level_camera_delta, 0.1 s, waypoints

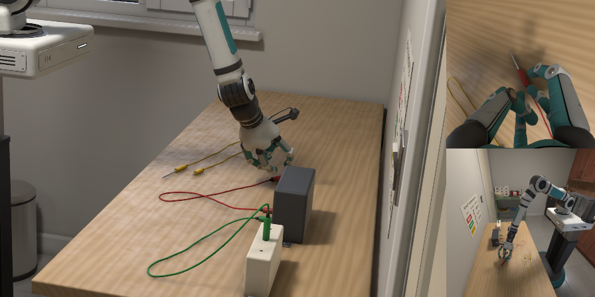R 167 602 1771, 44 81 39, -61 59 -53, 30, tips 0 29 100, 33 -11 147, 12 16 147, -12 16 147, -33 -11 147. Camera 658, 2 31 95, 100 -6 0

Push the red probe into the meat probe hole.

R501505501499499500499t500499500i500501500m500499499r500500500l500500500
